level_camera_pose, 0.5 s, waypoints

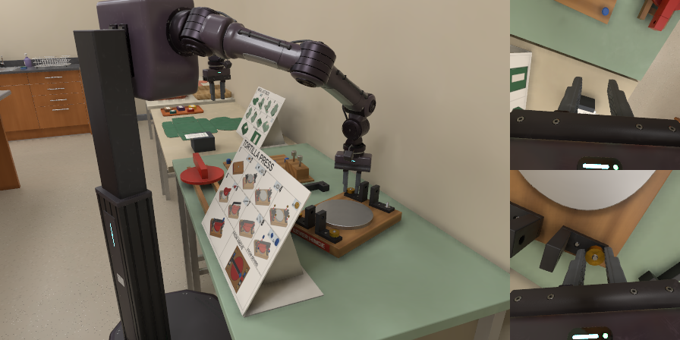R 305 516 1119, 0 100 0, -94 0 34, 25. L -168 297 1622, -1 100 0, -83 -1 -56, 35. Base. Camera 1396, -1 37 93, 100 2 0
R576629530500600500406500534025 L458574655499600500417499444035 B500500500

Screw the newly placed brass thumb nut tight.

R576629529500600500468500595000
